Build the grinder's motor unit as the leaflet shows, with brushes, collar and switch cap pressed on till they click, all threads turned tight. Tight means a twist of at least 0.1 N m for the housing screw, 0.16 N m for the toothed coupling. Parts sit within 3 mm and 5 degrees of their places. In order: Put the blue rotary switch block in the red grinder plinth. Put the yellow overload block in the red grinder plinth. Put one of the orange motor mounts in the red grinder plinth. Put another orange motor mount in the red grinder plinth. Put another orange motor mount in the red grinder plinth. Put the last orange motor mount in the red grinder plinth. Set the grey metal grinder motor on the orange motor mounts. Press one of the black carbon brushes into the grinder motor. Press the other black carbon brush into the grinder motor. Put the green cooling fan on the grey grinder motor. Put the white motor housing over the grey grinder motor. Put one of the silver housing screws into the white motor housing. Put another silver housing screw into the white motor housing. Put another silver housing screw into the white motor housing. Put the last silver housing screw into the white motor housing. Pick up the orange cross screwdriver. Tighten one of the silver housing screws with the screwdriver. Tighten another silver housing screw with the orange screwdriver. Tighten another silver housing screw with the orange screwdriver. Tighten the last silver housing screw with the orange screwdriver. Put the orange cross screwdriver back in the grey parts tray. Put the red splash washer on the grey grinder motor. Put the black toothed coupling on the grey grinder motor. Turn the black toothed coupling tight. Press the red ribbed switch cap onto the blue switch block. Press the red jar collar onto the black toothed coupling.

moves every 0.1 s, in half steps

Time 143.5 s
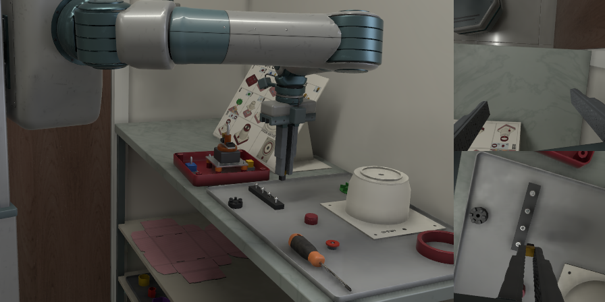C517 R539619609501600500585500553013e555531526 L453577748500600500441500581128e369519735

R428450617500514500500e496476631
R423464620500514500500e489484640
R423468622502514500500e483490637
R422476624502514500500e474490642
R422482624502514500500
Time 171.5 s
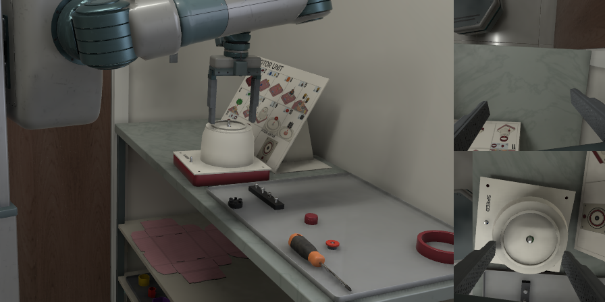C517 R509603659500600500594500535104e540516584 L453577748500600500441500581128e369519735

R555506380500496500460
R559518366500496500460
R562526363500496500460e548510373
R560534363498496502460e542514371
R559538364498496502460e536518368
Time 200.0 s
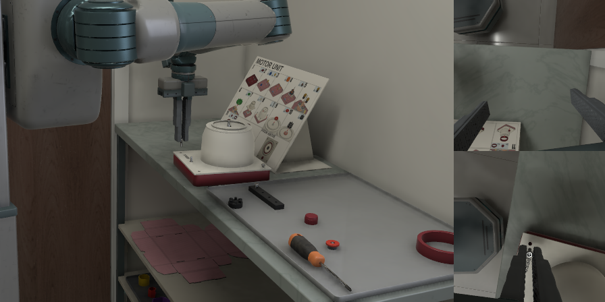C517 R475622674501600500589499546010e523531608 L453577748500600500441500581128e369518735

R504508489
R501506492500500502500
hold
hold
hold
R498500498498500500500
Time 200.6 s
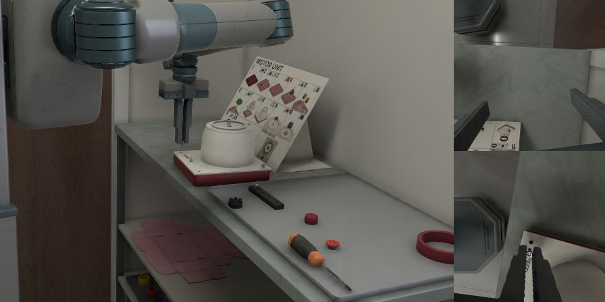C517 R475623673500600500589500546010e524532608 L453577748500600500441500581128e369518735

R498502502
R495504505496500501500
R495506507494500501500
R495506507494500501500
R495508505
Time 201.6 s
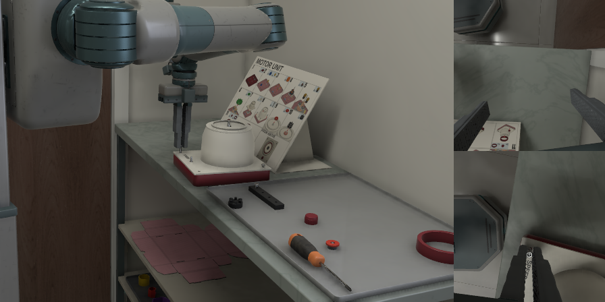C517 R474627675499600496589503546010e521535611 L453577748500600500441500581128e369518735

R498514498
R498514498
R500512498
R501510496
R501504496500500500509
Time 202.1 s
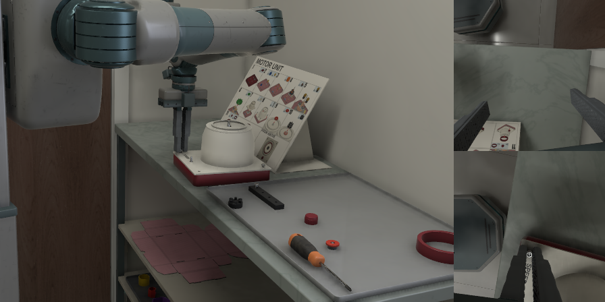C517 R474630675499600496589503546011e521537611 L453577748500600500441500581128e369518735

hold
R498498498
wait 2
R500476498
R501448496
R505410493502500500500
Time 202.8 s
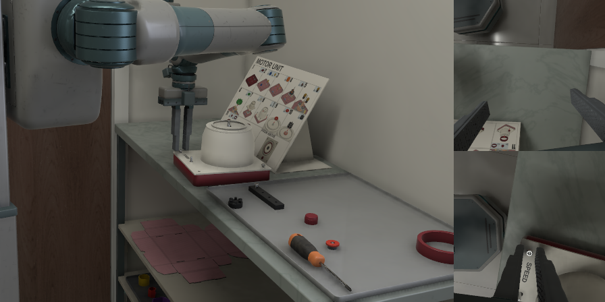C517 R474627675499600496589503546019e521536611 L453577748500600500441500581128e369518735

R511384486
R523368474502502500500
R538368460
R555384443
R570406427502502500500
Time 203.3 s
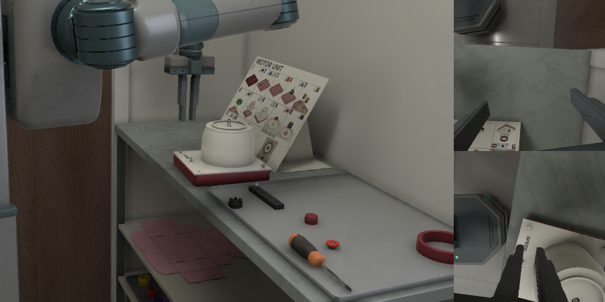C517 R479604670499600497589502546019e527521603 L453577748500600500441500581128e369518735

R585438412e566456404
R597466402502502500500
R602498397500502500500
R602522397500504500500
R600542398
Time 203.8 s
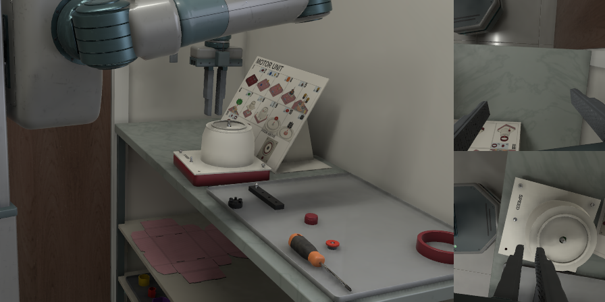C517 R498598652499600499590501544019e541516581 L453577748500600500441500581128e369518735

R597556402500502498500
R595568406500502498500
R590578409502502498500e542546394
R585588412e534550401
R578596419502502500500
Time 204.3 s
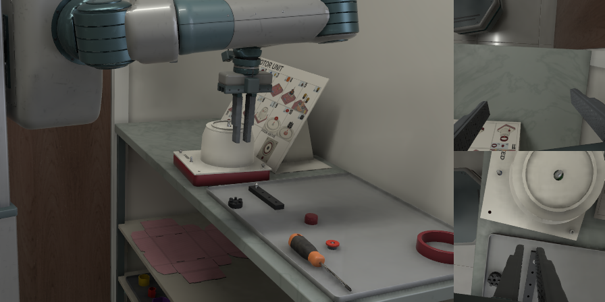C517 R516611635499600500590501543019e551524559 L453577748500600500441500581128e369518735

R561596434
R546588451500502498500
R526562470
R513534484
hold
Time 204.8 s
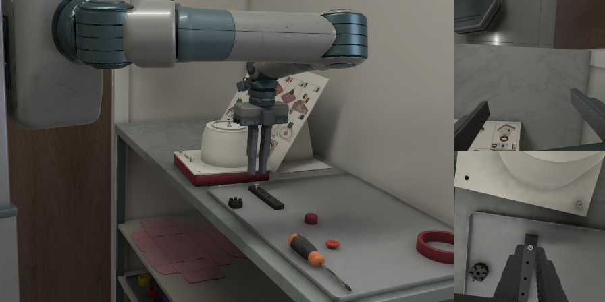C517 R525627625500600500591500542019e554533549 L453577748500600500441500581128e369519735

hold
hold
hold
R500516498
R500530498
R498542498
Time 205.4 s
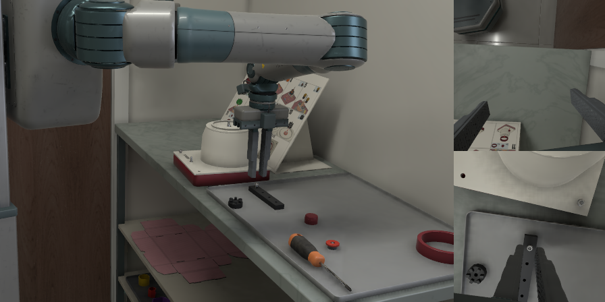C517 R525629625500600500591500542019e554535550 L453577748500600500441500581128e369519735

R498540498
R500530498
R498516498
hold
R498500498500500500489
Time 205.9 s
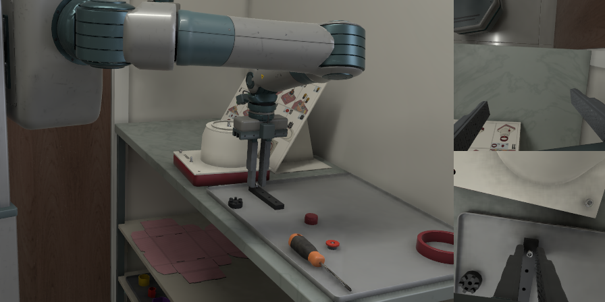C517 R525635626500600500591500542019e553538550 L453577748500600500441500581128e369519735

hold
hold
hold
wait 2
R500482498
R500466498
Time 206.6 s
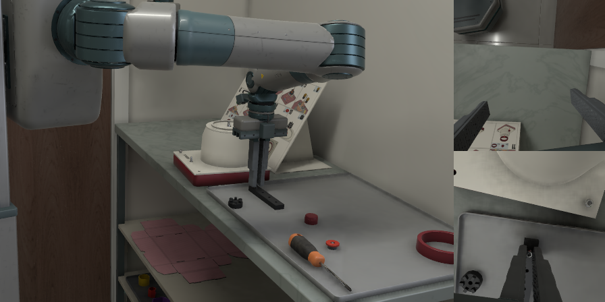C517 R525634626500600500591500542010e553538551 L453577748500600500441500581128e369519735

R498448498e503468494
R492442499e500462498 Le506502501
R471444503e498466512
R447454511500498500500e495472528
R413468519500496500500e488484555
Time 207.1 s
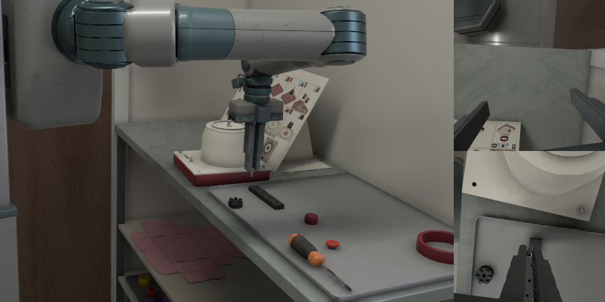C517 R521624627500600500591500542010e553532551 L453577748500600500441500581128e369519735

R389478526500494500500e482492576
R371490529e478500589
R366496530500494500500e472508597
R375502526e468510596
R392504523502496502500
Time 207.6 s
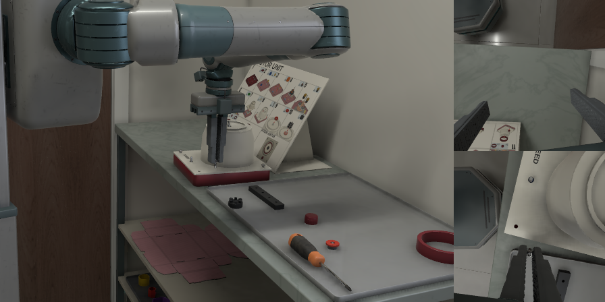C517 R497623633501600500589500545010e549531568 L453577748500600500441500581128e369519735

R426502515
hold
hold
hold
hold
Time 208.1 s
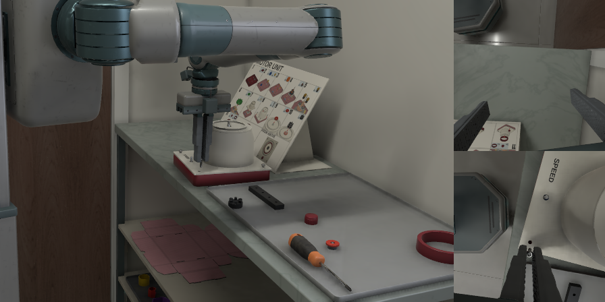C517 R490623635499600501589500546010e546532575 L453577748500600500441500581128e369518735

hold
R498500498
R498500502498500502500
R495502503495500503500
R495504507493500503500
R495508507493500503500
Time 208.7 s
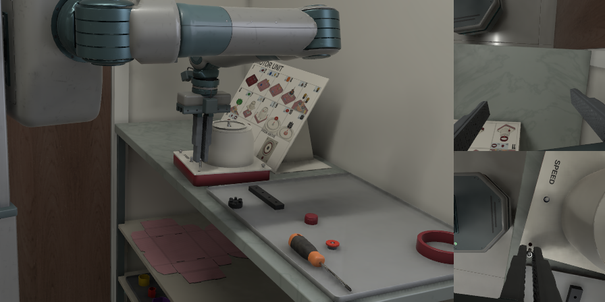C517 R489624636498600498589503546010e546533576 L453577748500600500441500581128e369518735

R495510505
R498512502498500502500
R500512498
R500514498
R500514498
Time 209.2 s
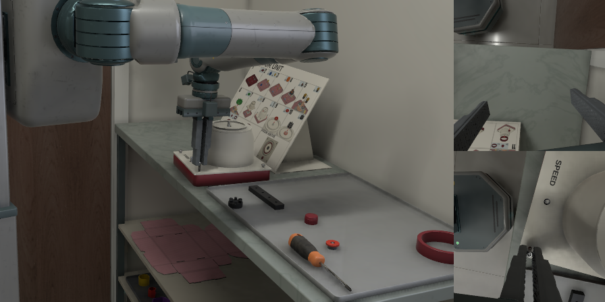C517 R489627636497600496589504546010e545535578 L453577748500600500441500581128e369518735

R498514498
R498514498
R498514498
R501514496
R501512496
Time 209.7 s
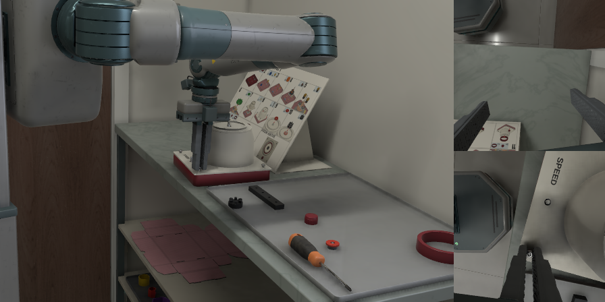C517 R489630636497600496589504546010e545537578 L453577748500600500441500581128e369518735

hold
R498502498500500500509
R498498498
hold
hold
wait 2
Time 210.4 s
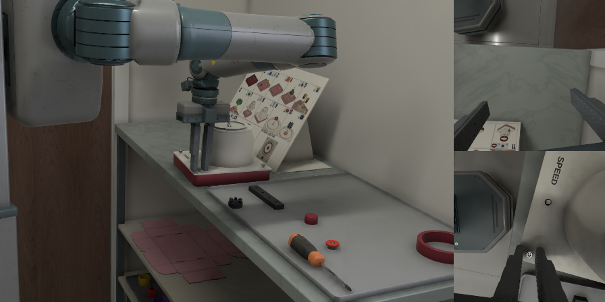C517 R489630636497600496589504546019e545538578 L453577748500600500441500581128e369518735

hold
R501480494 Le510508500
R506462489
R519450465
R534446437
R550456405500502500500
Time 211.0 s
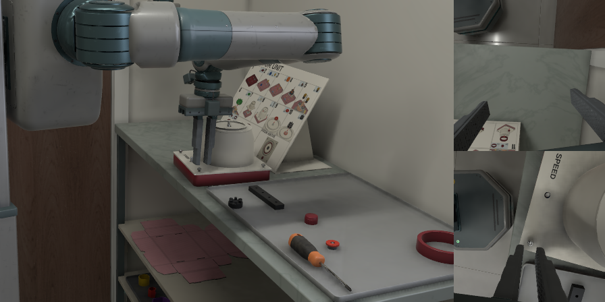C517 R491624633497600496589504546019e547534573 L453577748500600500441500581128e369519735

R562464385502504498500
R570474375e539478353
R573482369e533476341
R573488367500502500500
R573492367500502500527
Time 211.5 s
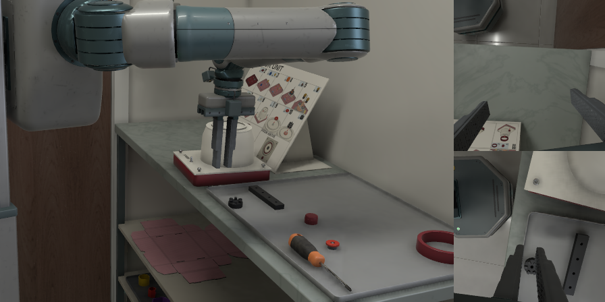C517 R504619609498600498590503544019e554529544 L453577748500600500441500581128e369519735

R574494365500504498500
R572498363e489498325
R574500365e480498323
R574500365500504498500
R574502365
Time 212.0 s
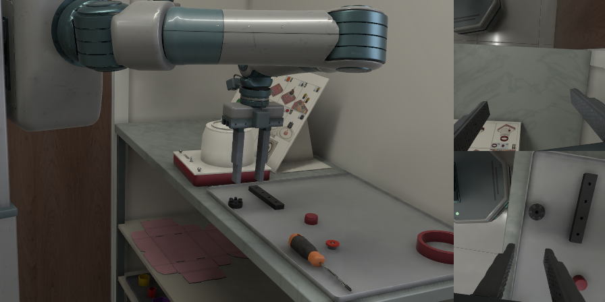C517 R519618583498600499590502543046e552529508 L453577748500600500441500581128e369519735

R572506365
R572508365500502498500
R573508367500504498500
R573510367
R573512367
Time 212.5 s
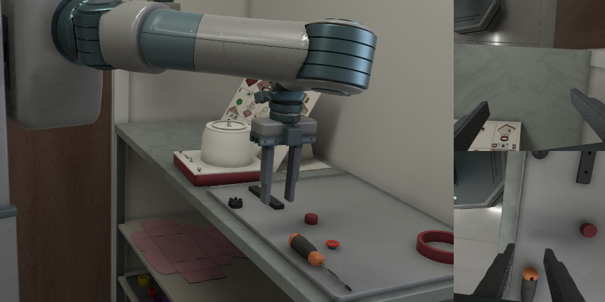C517 R534620557499600500591501541046e538533474 L453577748500600500441500581128e369519735

R571516367500502498500
R571520369500504498500
R562528383
R552530404
R534524437
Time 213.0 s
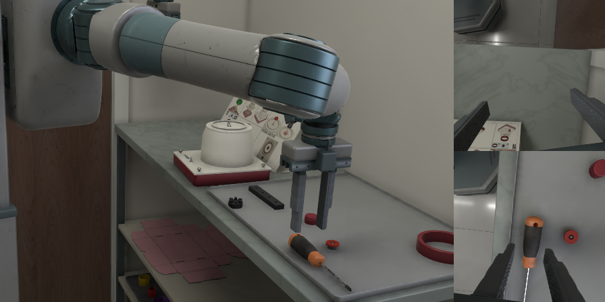C517 R547625533499600501592501539046e522536454 L453577748500600500441500581128e369519735

R516514466498500498500
R506504487
hold
R498498498
hold
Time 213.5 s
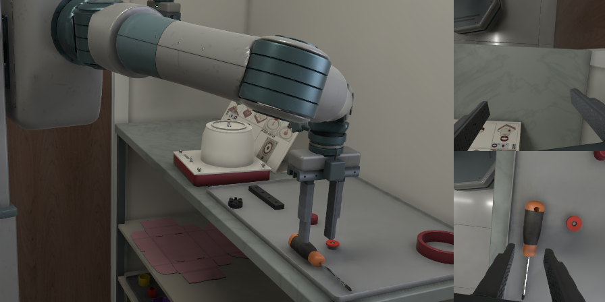C517 R549626529500600500592500539046e519537452 L453577748500600500441500581128e369519735

hold
hold
R498498502
hold
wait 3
R498514500500496500500
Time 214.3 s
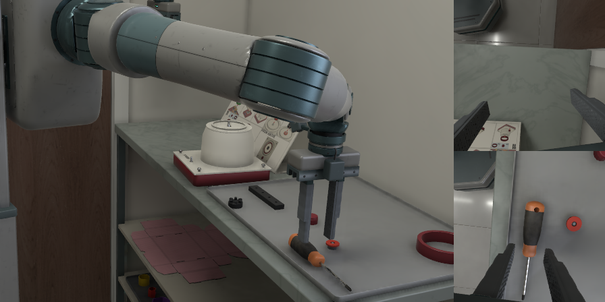C517 R549626529500600500592500539046e519537452 L453577748500600500441500581128e369519735

R500528500500492500500
R500542500500492500500
R500546500
R500544500
R498540500500498498500
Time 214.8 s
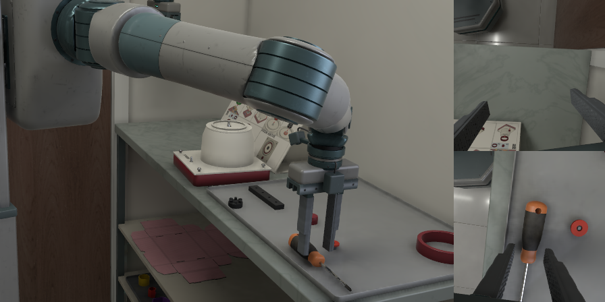C517 R549634529500600500591500542046e521538454 L453577748500600500441500581128e369519735

R496526497
R498514498
hold
R498500500500500500460
R498500500500500500460
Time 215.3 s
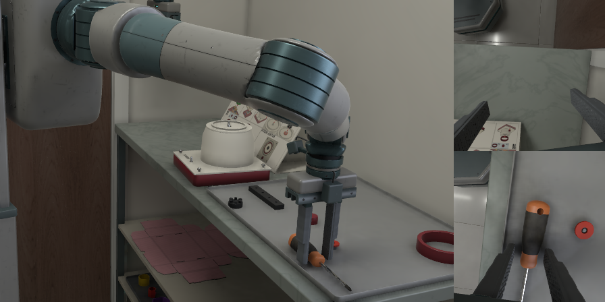C517 R549637529500600500590500543037e522538455 L453577748500600500441500581128e369519735

R498498500500500500463
hold
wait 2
R498482500 L504484487
R498462502502500500500 L513468472
R495442515506500503500 L529456442500502500500
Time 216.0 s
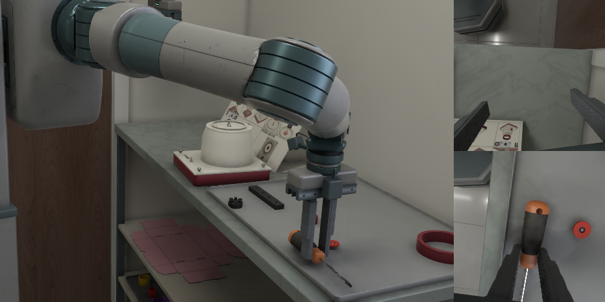C517 R549634529500600500590500543027e522538454 L454574745500600500441500581128e370518735

R488432530511500506500 L544454415500504500500
R482430554523500510500 L556460392500506500500
R476434575534500516500 L564466382
R471440590541500520500 L565472378500506500500
R467446600545500522500 L565476376e583470489
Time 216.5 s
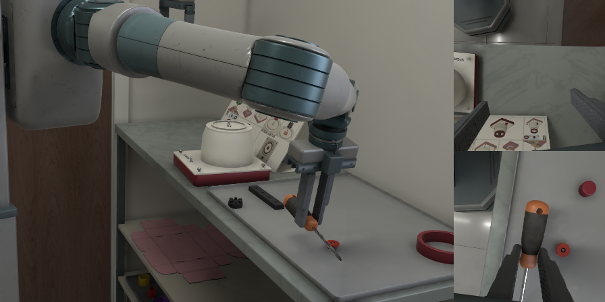C517 R546622542491598518590500543027e520537453 L466567725500600501444499583128e381513734

R467450604547500521500 L566480374498506500500e590468484
R466452606547500521500 L566482374498506500460e593468480
R466452606547500521500 L568484372498506500460e598470477
R466454606547500523500 L568486374498506500460e600474474
R466456606547502523500e521494520 L568488374500506500460e603474468
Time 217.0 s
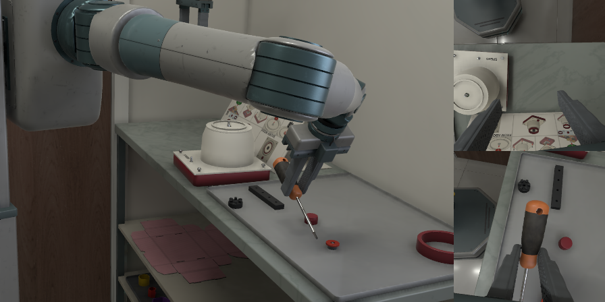C517 R539613563477585547590500543027e521537454 L480564700499600500447500585087e399507730

R466456606547502523500 L566490374500506498467e606474463
R466456608547502521500 L566490374500506498500e608476457
R464456605547500521500 L566492374e609476451
R464458605547500521500 L566492374498506500500e610480445
R466458606547500523500 L568494372e611480439
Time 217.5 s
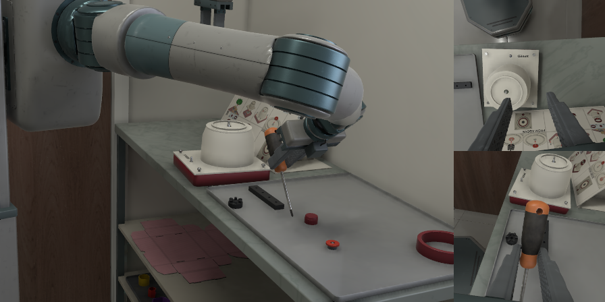C517 R533605583466562571590500543027e527537459 L493563675500600501450499587055e420501721

R467458604547502523500 L568496374498506500500
R469460604547502523500 L566496374498506500500
R469460604547502521500 L566498374498506498500
R467460604547502521500 L566498374498506498500
R467460602547502521500 L566500374500506498500e600490409
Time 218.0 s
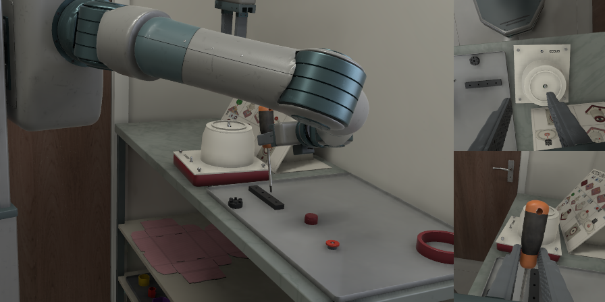C517 R527597604459532586590500543027e534542469 L507562650500600500453500589055e441499707

R467462600547502523500 L566504374500506500500e597492402
R470464596541502520500 L566506374500506500500
R472468586534502516500 L565510376
R481476562523502510500 L559516391498504498500
R486486534 L547520411
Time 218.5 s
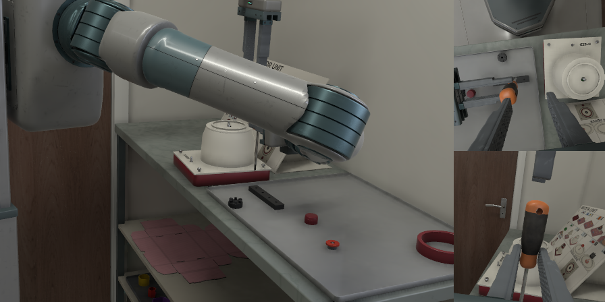C517 R523592620458506590591500542027e539557480 L520564626499600500456499590055e459498687

R491492515 L529516442
hold
L502502488
hold
hold
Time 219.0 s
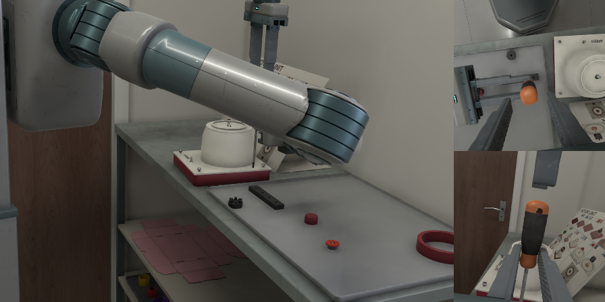C517 R522591622458505591591500542027e539558481 L523566621500600500457500590055e463500682

hold
L496498499
hold
L494496501
L492496501
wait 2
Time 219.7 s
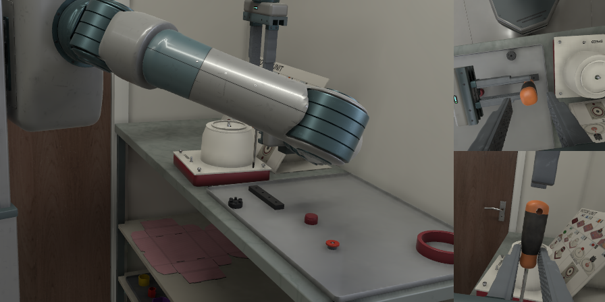C517 R523591622458505591591500542027e539558481 L523566621500600500457500590055e463499682

hold
hold
L496524501
L497552504502502500500
L497576504e514540503
L498584502e514542503
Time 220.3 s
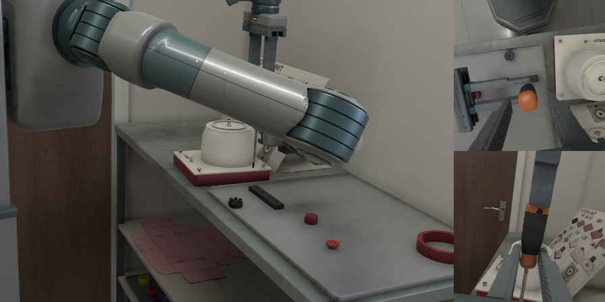C517 R523591622458505591591500542027e539558481 L523574621499600501457499590055e464503682

L498582500
L496572499
L496550499
hold
hold
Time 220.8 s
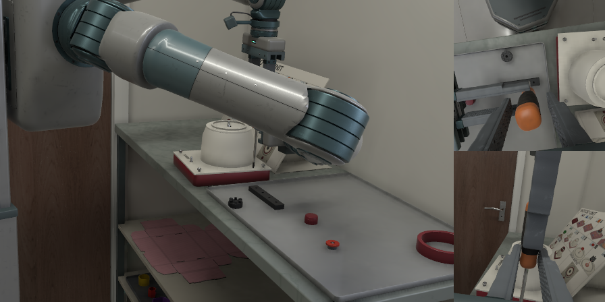C517 R523591622458505591591500542027e539558481 L523585621499600501458499591055e466509683

L496502501500500498460
L496500501500500498460
L496498501500500500460
L496498501500500500490
L498498502500500500490
L496498501500500500490
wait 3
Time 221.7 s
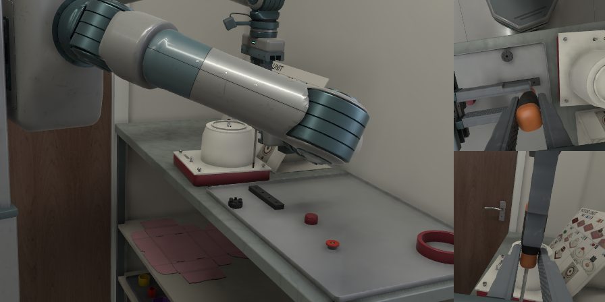C517 R522591622458505591591500542027e540558482 L523586621500600500458500591028e466510683

hold
R498498500500500500523
hold
hold
R496498499
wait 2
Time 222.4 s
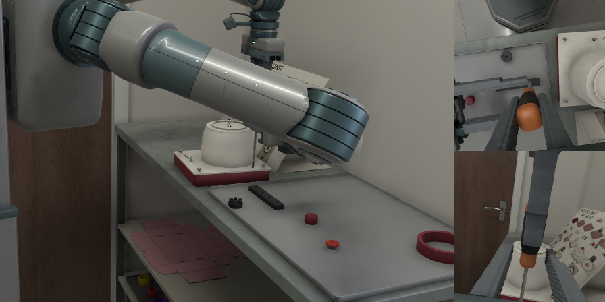C517 R522591622458505591591500542050e540558481 L523586621500600501458499591028e466510683

hold
hold
R496498501
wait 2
L491498527500490500500
L484498554500480500500
L488498587500470498500
L498496609498464498500
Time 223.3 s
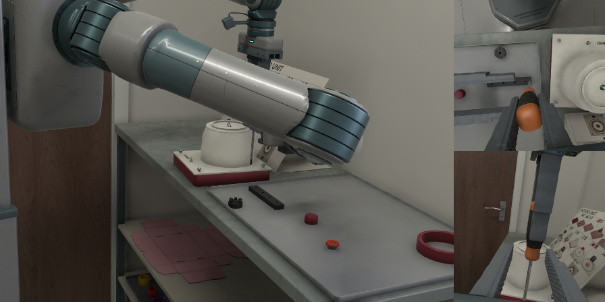C517 R522591622458505591591500542050e540558481 L522586629500600501448500586028e463510688

L517498617498460500500e462506552
L532498614500460500500e473506536
L541506599500462500500e489510518
L540514581500468500500
L530526556500478498500
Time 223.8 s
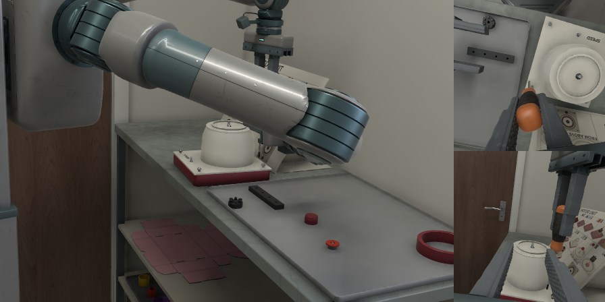C517 R522591622458505591591500542050e539558481 L529587649500600499429500570028e457511696

L519530538500480498500
L511524520500456498500
L504514511500424500500
L499504504500398500500e506490491
L498500500500384500500
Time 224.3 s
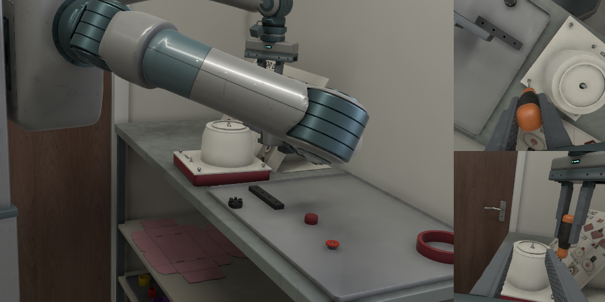C517 R522591622458505591591500542050e539558481 L531591653500600500406500534028e458513696

L496496499500380500500
L496498499500378500500
L496498501500378500500e504482489
L498498500500384500500
L498496500500414500500
